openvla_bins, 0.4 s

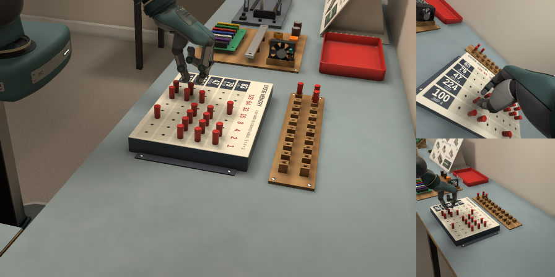R -29 -120 945, -4 86 51, 94 20 -28, 4, tips 13 34 124, 17 59 125, 7 45 63. Camera 447, 4 -86 -51

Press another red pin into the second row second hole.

198 124 127 129 118 122 14 129 127 128 127 129 128 128 127 134
